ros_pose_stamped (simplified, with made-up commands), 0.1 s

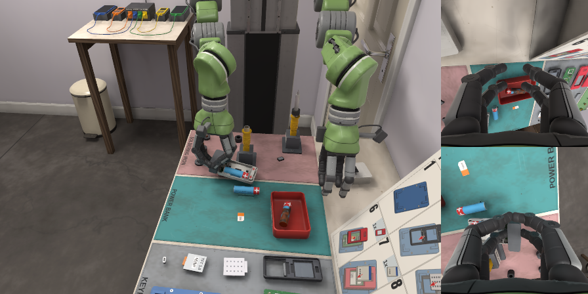R 576 -144 880, 17 -4 -98, -25 -97 0, 0, tips 19 -8 140, 18 2 138, -18 16 145, -18 -17 146. L 683 130 909, 26 -3 -97, 96 -5 26, 26, tips 19 21 147, 18 -21 147, -18 -21 147, -18 21 147. Base. Camera 1243 -68 1440, -79 -7 -61, -6 100 -3
right_pose: {position: {x: 0.5757, y: -0.1441, z: 0.8796}, orientation: {x: 0.988, y: -0.125, z: 0.088, w: 0.009}}
right_gripper: {position: 0.0000}
right_thumb: {thumb_x: 0.0187, thumb_y: -0.0078, thumb_z: 0.1404}
right_index: {index_x: 0.0184, index_y: 0.0023, index_z: 0.1383}
right_middle: {middle_x: -0.0184, middle_y: 0.0160, middle_z: 0.1450}
right_ring: {ring_x: -0.0184, ring_y: -0.0175, ring_z: 0.1458}
left_pose: {position: {x: 0.6827, y: 0.1303, z: 0.9091}, orientation: {x: 0.721, y: 0.681, z: 0.084, w: 0.099}}
left_gripper: {position: 0.0262}
left_thumb: {thumb_x: 0.0187, thumb_y: 0.0214, thumb_z: 0.1471}
left_index: {index_x: 0.0184, index_y: -0.0208, index_z: 0.1467}
left_middle: {middle_x: -0.0184, middle_y: -0.0207, middle_z: 0.1466}
left_ring: {ring_x: -0.0184, ring_y: 0.0207, ring_z: 0.1467}
base: {forward: 0.0000, left: 0.0000, turn_left: 0.000}

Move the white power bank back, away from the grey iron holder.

right_pose: {position: {x: 0.5758, y: -0.1442, z: 0.8798}, orientation: {x: 0.988, y: -0.125, z: 0.087, w: 0.010}}
right_thumb: {thumb_x: 0.0187, thumb_y: -0.0138, thumb_z: 0.1424}
right_index: {index_x: 0.0184, index_y: 0.0093, index_z: 0.1413}
right_middle: {middle_x: -0.0184, middle_y: 0.0030, middle_z: 0.1400}
right_ring: {ring_x: -0.0184, ring_y: -0.0035, ring_z: 0.1398}
left_pose: {position: {x: 0.6826, y: 0.1302, z: 0.9092}, orientation: {x: 0.721, y: 0.681, z: 0.084, w: 0.099}}
left_thumb: {thumb_x: 0.0187, thumb_y: 0.0215, thumb_z: 0.1471}
left_index: {index_x: 0.0184, index_y: -0.0206, index_z: 0.1467}
left_middle: {middle_x: -0.0184, middle_y: -0.0208, middle_z: 0.1466}
left_ring: {ring_x: -0.0184, ring_y: 0.0204, ring_z: 0.1468}
